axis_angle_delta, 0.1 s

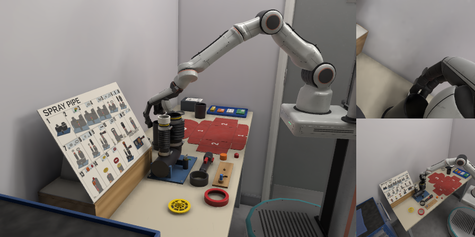R 802 137 126, 0 0 -100, 97 -25 0, 71, tips 21 20 177, 34 113 178, 9 113 178, -14 57 94, -30 56 84. Base. Camera 563 1388 586, 11 -94 -32, -99 -12 1

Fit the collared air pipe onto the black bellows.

position: 0.0 0.0 -0.3; rotation: 0.20 -0.95 -0.22 0.1; gripper: 7.2; thumb: 0.0 0.0 0.0; index: 0.0 0.0 0.0; middle: 0.0 0.0 0.0; ring: 0.0 0.0 -0.1; little: 0.0 0.0 0.0
base: 0.0 0.0 0.0
